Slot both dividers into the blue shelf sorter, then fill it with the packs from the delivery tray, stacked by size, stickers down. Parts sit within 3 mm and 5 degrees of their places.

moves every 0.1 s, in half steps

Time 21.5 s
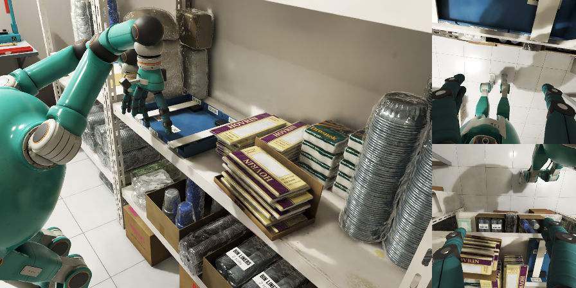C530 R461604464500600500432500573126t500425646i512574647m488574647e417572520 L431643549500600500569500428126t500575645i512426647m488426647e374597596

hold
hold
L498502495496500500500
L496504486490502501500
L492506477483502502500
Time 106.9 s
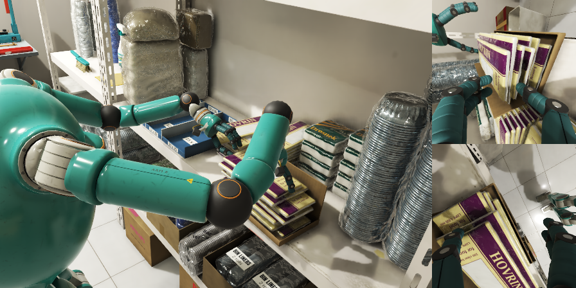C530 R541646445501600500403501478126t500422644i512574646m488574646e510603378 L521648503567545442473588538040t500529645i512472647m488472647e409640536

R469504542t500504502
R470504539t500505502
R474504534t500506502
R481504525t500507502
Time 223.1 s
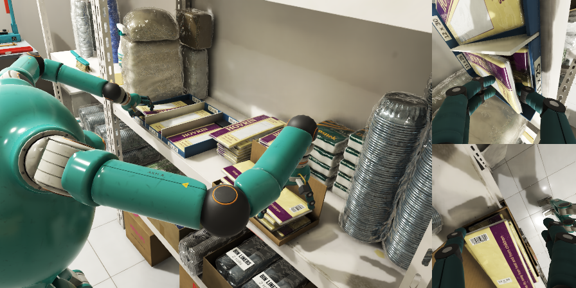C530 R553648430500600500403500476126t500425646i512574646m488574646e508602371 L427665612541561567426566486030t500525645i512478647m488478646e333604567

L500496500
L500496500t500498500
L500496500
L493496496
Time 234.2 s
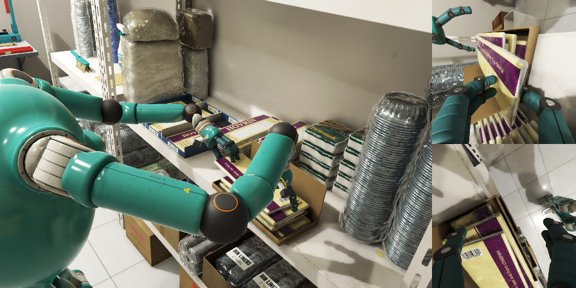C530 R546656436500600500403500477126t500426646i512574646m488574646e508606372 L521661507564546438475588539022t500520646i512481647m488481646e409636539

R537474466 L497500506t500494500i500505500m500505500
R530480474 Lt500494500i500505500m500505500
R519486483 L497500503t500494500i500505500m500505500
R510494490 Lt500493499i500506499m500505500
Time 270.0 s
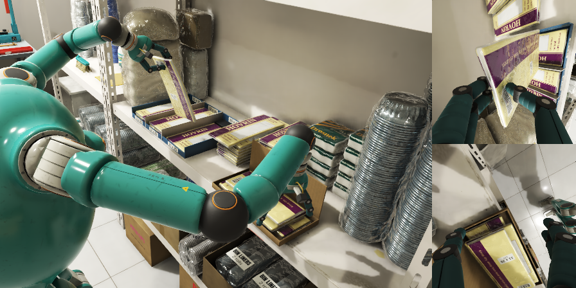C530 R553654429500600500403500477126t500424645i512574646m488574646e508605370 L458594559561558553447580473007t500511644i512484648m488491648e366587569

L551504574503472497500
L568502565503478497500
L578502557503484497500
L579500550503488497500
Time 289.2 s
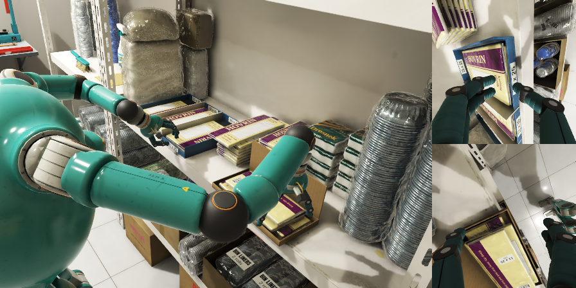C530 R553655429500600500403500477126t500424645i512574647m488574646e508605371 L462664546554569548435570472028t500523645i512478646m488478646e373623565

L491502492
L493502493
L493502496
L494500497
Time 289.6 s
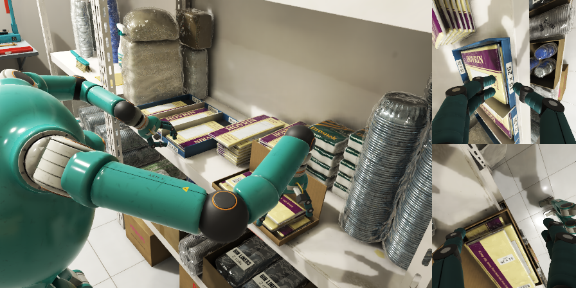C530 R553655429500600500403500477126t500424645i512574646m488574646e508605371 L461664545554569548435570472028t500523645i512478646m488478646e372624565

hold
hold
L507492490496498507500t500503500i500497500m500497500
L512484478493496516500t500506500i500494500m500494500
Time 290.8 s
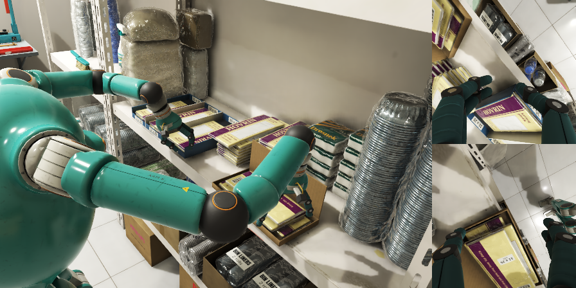C530 R553655429500600500403500477126t500424645i512574646m488574646e508605371 L478657520543590512411540519040t500529645i512472647m488472647e396615559

L566512469482566478500
L574516474475562465500
L582520481468554456500
L583522485465550450500e481560488
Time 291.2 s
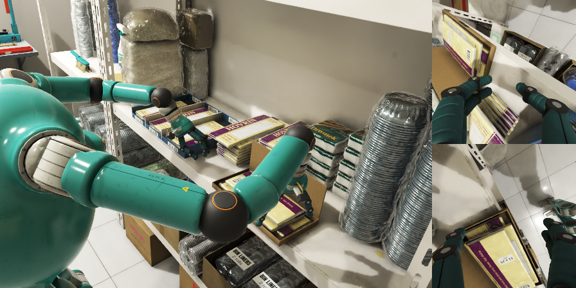C530 R553655429500600500403500477126t500424645i512574646m488574646e508605371 L495660513561574472439566543040t500529645i512472647m488472647e392623559

L580520491468540453500e501556476
L576520495474532461500e524560460
L569520497479524469500e538558448
L562520496485518478500
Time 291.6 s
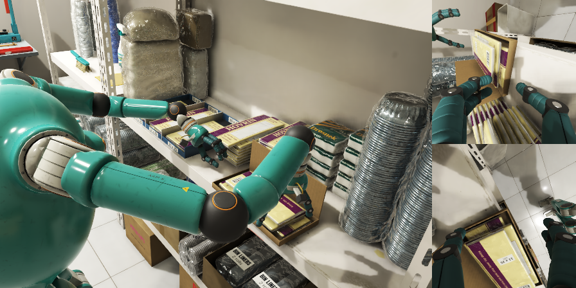C530 R553655429500600500403500477126t500424645i512574647m488574646e508605371 L511664511567550446468586539040t500529645i512472647m488472647e396635551

L547514497493510487500
L528512496
L514504500
L506502500
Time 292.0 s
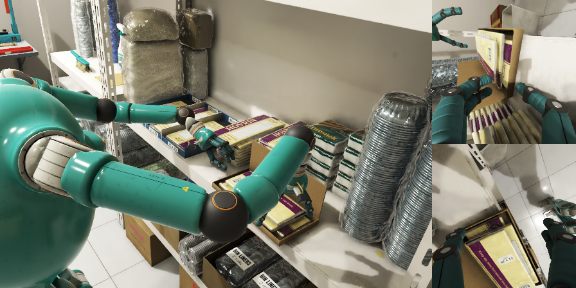C530 R553655429500600500403500477126t500424645i512574646m488574646e508605371 L517665510567546443472588538040t500529645i512472647m488472647e402637544

L501502501500500500500
hold
hold
R499504501 L500502497
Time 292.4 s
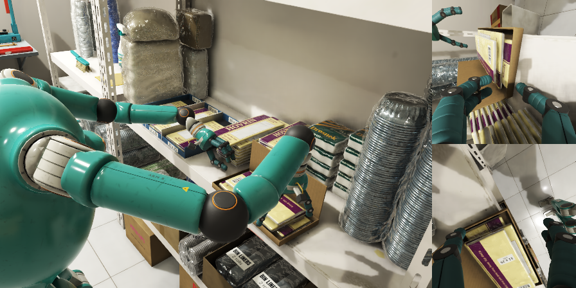C530 R553655429500600500403500477126t500424645i512574646m488574646e508605371 L517666511567546442472588538040t500529645i512472647m488472647e403637544

R496510504 L503502494
R492518509 L505502486
R489528514 L509504479
R485536519 L511506474500498497500
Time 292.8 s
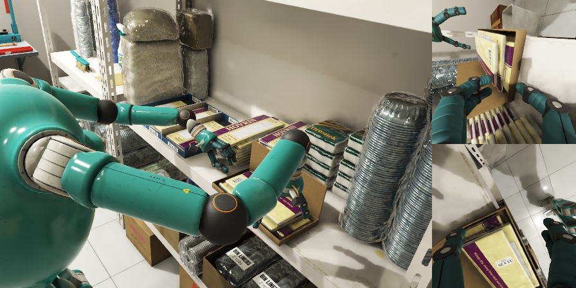C530 R551660432500600500403500477126t500424645i512574647m488574646e508607371 L518666507568546443472588538040t500529645i512472647m488472647e404638543

R482540519 L511506474
R481536520 L508504477
R482526522 L507502484
R482516525 L503502491
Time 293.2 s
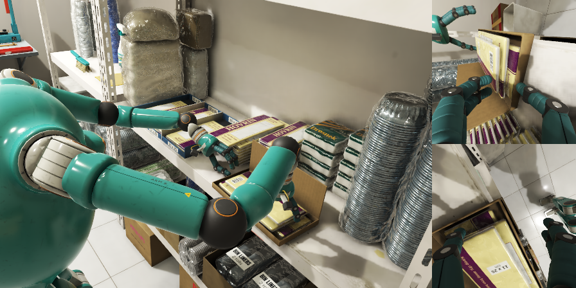C530 R547666436500600500403500477126t500424645i512574647m488574646e508611373 L520667503568546443473588538040t500529645i512472647m488472647e405639541

R480508527
R475502532
R470500538t500501500
R470500540
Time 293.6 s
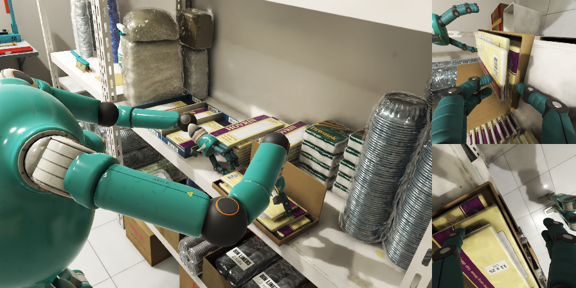C530 R542667443501600500403501477126t500424645i512574646m488574646e508612376 L520667503568546443473588538040t500529645i512472647m488472647e405639541

R471500539t500502501e506502525
R473500538e505500524
R475500535t500502501
R481500526
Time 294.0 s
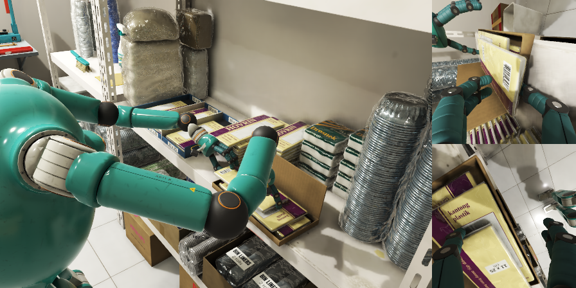C530 R537667451501600500403501477126t500424645i512574646m488574646e509613381 L520667503568546443473588538040t500529645i512472647m488472647e405639540

R486502517t500502501
R493500510t500502501
hold
hold
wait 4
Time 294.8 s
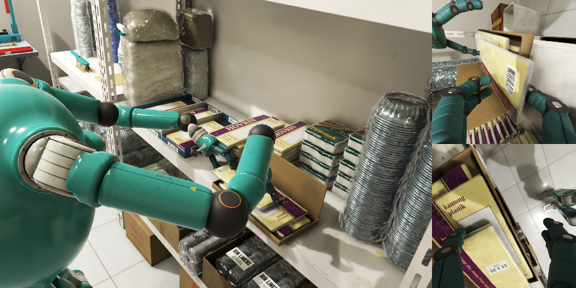C530 R535667453501600500403501477126t500425645i512574646m488574646e510614382 L520667503568546443473588538040t500529645i512472647m488472647e405639540

hold
Rt500502500
hold
hold
hold
hold
Rt500501501
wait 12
Rt500501500
hold
hold
Rt500500501
hold
hold
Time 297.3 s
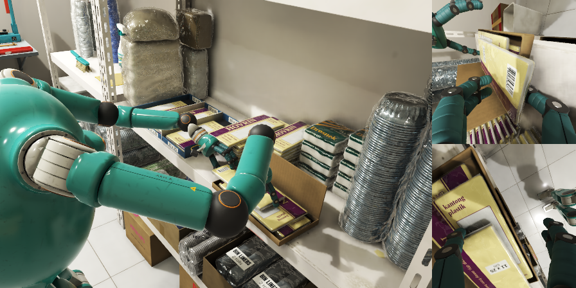C530 R535667453501600500403501477126t500424646i512574647m488574646e510614382 L520667503568545443473588538040t500529645i512472647m488472647e405639540

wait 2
R501500499t500501500 L499500501t500499500i500501500m500502500
R503498494 L497500503t500495500i500505500m500505500
R507496490 L494500506500498500500
R512494484 L493500507t500495500i500505500m500505500
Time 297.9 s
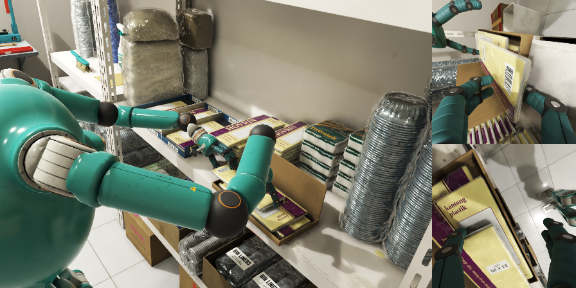C530 R536666452500600500403501477126t500425646i512574646m488574646e510613382 L519667503569546443472588538034t500526645i512475647m488476647e405639541

R520490473 L492500506500498503500t500495500i500505500m500505500
R529486464 L492500506500498503500t500495500i500505500m500505500
R533484457 L494500506500498500500t500495500i500505500m500505500
R537482452 Lt500495500i500505500m500505500
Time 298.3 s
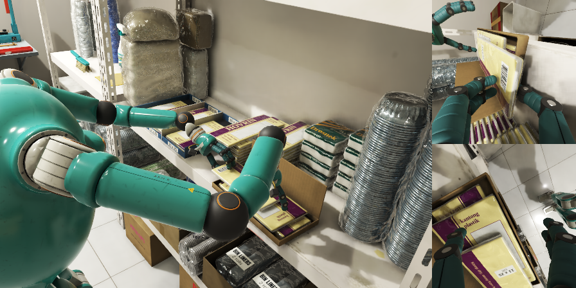C530 R541664444500600500403500476126t500425646i512574646m488574646e509611377 L518668505569546444471588537023t500521646i512481646m488481647e403639543

R538482451 L499502501t500495500i500505500m500505500
R538482451 L499502501t500495500i500505500m500505500
R533484454 L497502503t500495500i500505500m500505500
R529486461 Lt500494500i500506500m500505500
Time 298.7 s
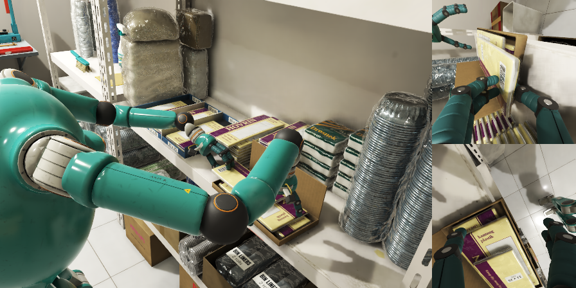C530 R549660434500600500403500477126t500425646i512574647m488574646e508607372 L517668505569546444471588537016t500517646i512483647m488486647e402639543

R523490470 Lt500496499i500507499m500506500
R515494481 Lt500498499i500508499m500507500
Li500509499m500508499
R501498499 Li500509498m500509498
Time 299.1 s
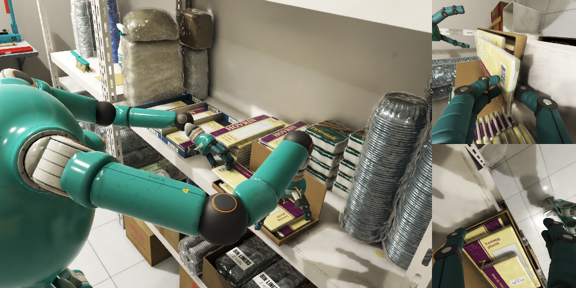C530 R553658429500600500403500477126t500425646i512574646m488574646e508606370 L517668505569546444471588537015t500519647i512486649m488488648e402639543

L499502501i500510498m500503498
Lt500492497i500507497m500506497
Lt500488496i500509496m500509497
Lt500485494i500512494m500512495
Li500512495
R500500500
hold
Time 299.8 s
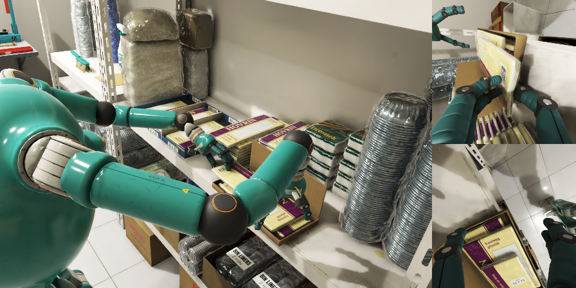C530 R553658429500600500403500477126t500425646i512574646m488574646e508606370 L517668505569546444471589537011t500517646i512488648m488489648e402640543

L499498501501500501500t500488496i500511496m500511496
L500490500t500489496i500510496m500510496
L501480499503500503500
L503466497506500503500t500490496e510466518
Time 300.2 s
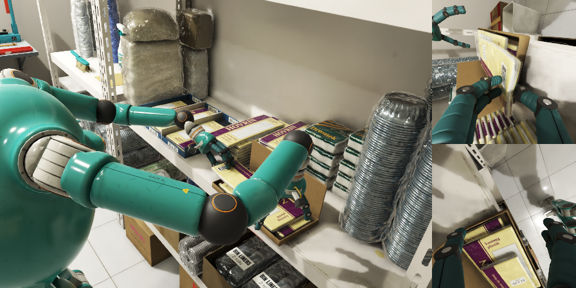C530 R553658429500600500403500477126t500425646i512574646m488574646e508606370 L517665505569547445470588538010t500516646i512489647m488489648e402638543

L504450496507500504500i500508497m500509497
L504436496509500505500t500491497
L504422496509500508500
L504408496509500508500
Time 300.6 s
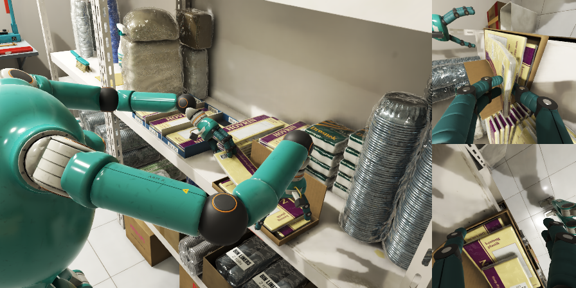C530 R553658429500600500403500477126t500425646i512574646m488574646e508606370 L518651504567554448466584543009t500516646i512490647m488489648e405627548

L501396496512502508500
L498388496513502510500
L491386492513504510500
L481390491514506511500e514410505
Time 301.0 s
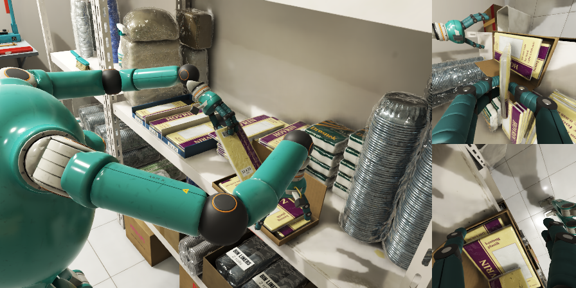C530 R553658429500600500403500477126t500425646i512574646m488574646e508606370 L517627503562563452461577551008t500515646i512491647m488489648e410611550

L467396491517508511500e509410505
L456406488519512512500e503418503
L447418489522518512500e501426499
L440428493527524512500
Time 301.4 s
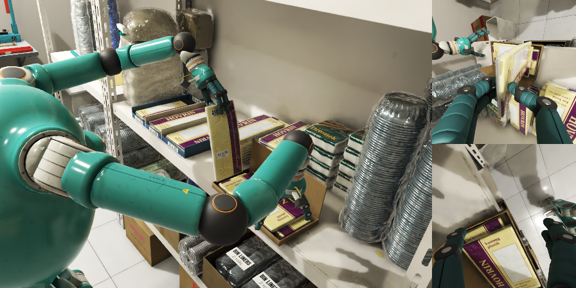C530 R553658429500600500403500477126t500425646i512574646m488574646e508606370 L507609501551575458461564566008t500515645i512491647m488488649e411593550

L435442496531530510500
L432458502534536510500
L434468509536542509500
L437476514537546508500
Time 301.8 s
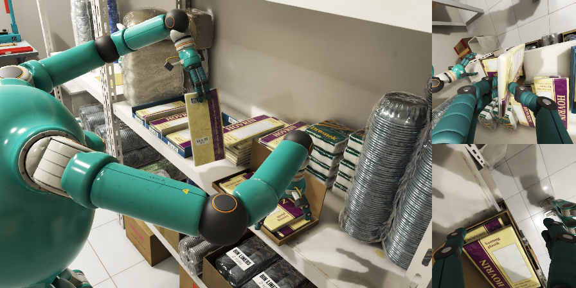C530 R553658429500600500403500477126t500425646i512574646m488574646e508606370 L492600502535588467480542589008t500515646i512491647m488489648e410581550

L440482523540548507500
L443488534541550503500
L445492544542552499500e473472511
L443498554542550496500e464478521
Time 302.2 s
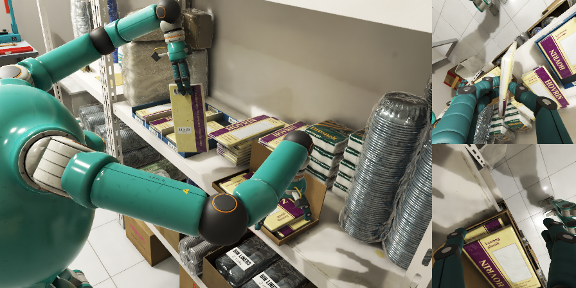C530 R553658429500600500403500477126t500425646i512574646m488574646e508606370 L480598511525596485515512598008t500516646i512492646m488489648e406575551

L441498562544550492500e453486530
L438504571544548489500e437496540
L436500577543544486500e421498543
L436506588541538483500e405508548
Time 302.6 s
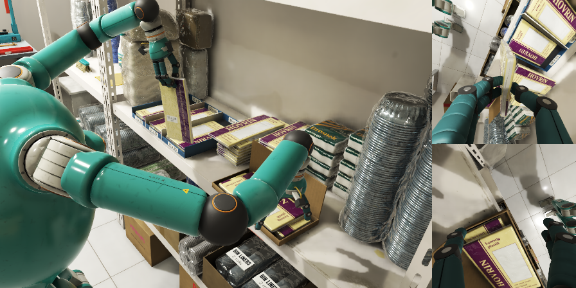C530 R553658429500600500403500477126t500425646i512574646m488574646e508606370 L466599527532595507546478586007t500516646i512493646m488490648e393573559

L442506596536534482500e394514545
L448510605533530482500
L453506607532524481500
L459510613528520482500
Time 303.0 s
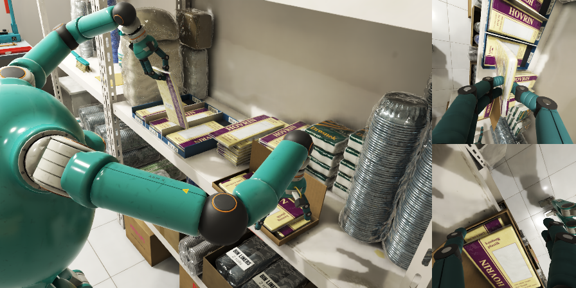C530 R553658429500600500403500477126t500425646i512574646m488574646e508606370 L456600550547586521557452567007t500516646i512493646m488490647e369577567

L468508615524516481500
L475508620521512481500
L482508621519508483500
L485508621519504483500e430506492
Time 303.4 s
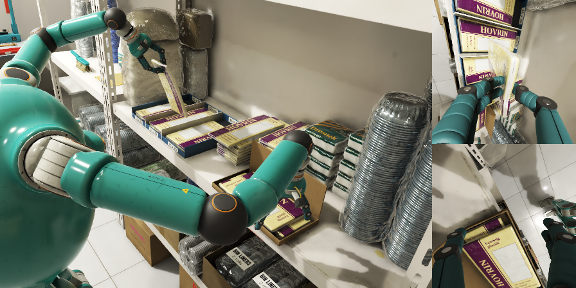C530 R553658429500600500403500477126t500425646i512574647m488574646e508606370 L451602576560575528555436554007t500517647i512494646m488491647e348582568

L486508622517502483500e440504490
L488508621515504484500e457510493
L490506615515504484500e472510495
L492512608514502485500e480514498
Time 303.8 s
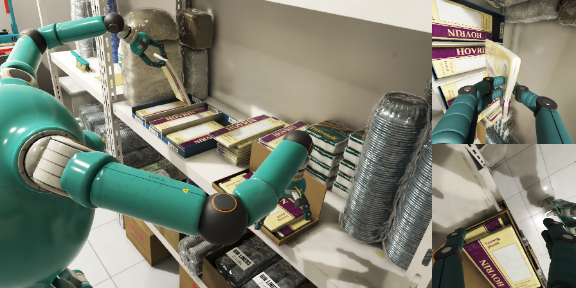C530 R553658429500600500403500477126t500425646i512574646m488574646e508606370 L449604602568565534549425545007t500517647i512494645m488491647e338584567

L491508599512502487500e492512500
L492502589510502490500
L495504575508500491500
L500506561506500494500
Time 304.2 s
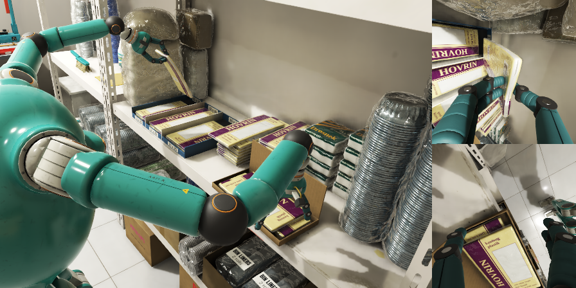C530 R553658430500600500403500477126t500425646i512574646m488574646e508606370 L447605620573558537544419540007t500517647i512494645m488491647e338587567

L501502548504500496500
L501500534
L501500523
L500500514
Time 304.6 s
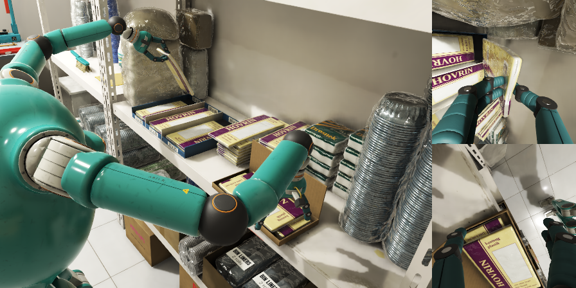C530 R553658429500600500403500477126t500425646i512574646m488574646e508606370 L448606627573557538543418539007t500517647i512494645m488491647e341589568

L500500508
L500500503501500499500
hold
hold
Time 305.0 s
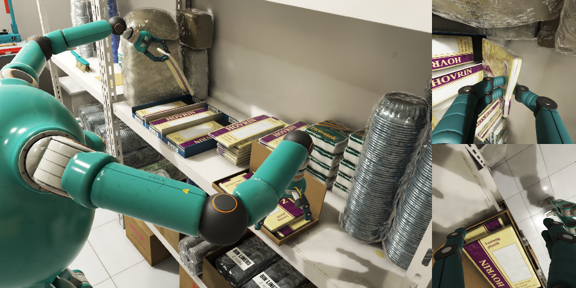C530 R553658429500600500403500477126t500425646i512574646m488574646e508606370 L448606628574556538543418538007t500517647i512494645m488491647e342589568

hold
hold
hold
hold
hold
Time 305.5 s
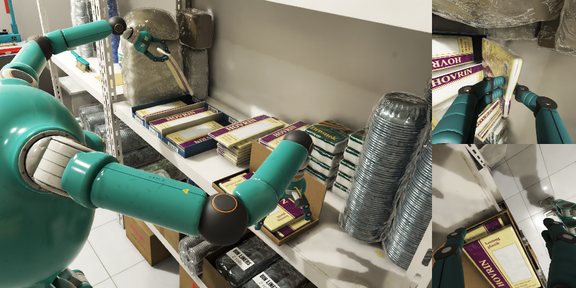C530 R553658429500600500403500477126t500425646i512574646m488574646e508606370 L448606628574556538543418538007t500517647i512494645m488491647e342589568

hold
hold
hold
hold
hold
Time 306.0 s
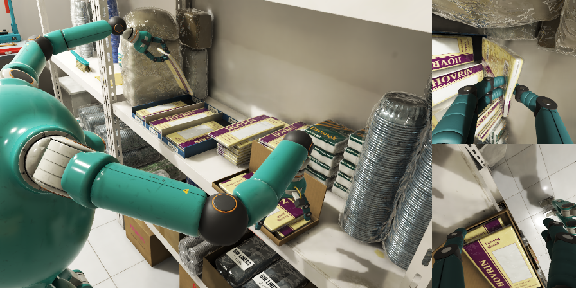C530 R553658429500600500403500477126t500425646i512574646m488574646e508606370 L448606628574556538543418538007t500517647i512494645m488491647e342589568

hold
hold
hold
hold
hold
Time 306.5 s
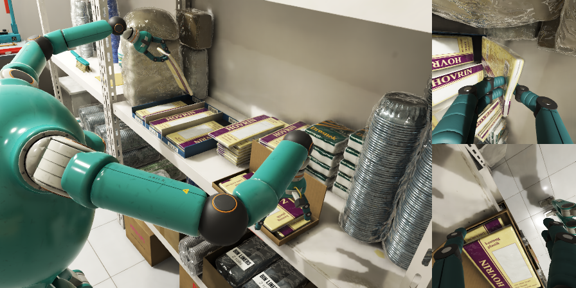C530 R553658429500600500403500477126t500425646i512574646m488574646e508606370 L448606628574556538543418538007t500517647i512494645m488491647e342589568

hold
hold
hold
hold
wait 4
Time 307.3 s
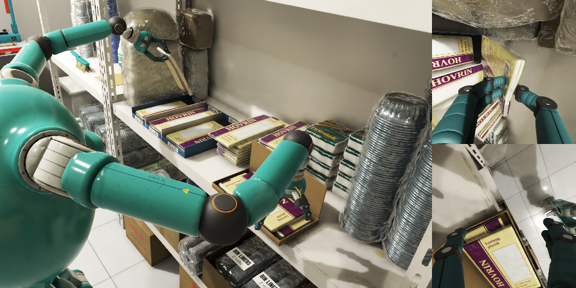C530 R553658429500600500403500477126t500425646i512574647m488574646e508606370 L448606628574556538543418538007t500517647i512495645m488491647e342589568

hold
hold
hold
hold
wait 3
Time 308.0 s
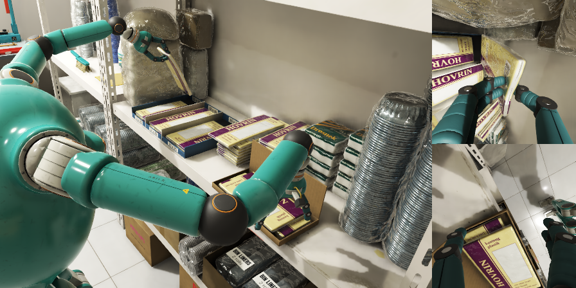C530 R553658429500600500403500477126t500425646i512574647m488574646e508606370 L448606628574556538543418538007t500517647i512495645m488491647e342589568

hold
hold
hold
hold
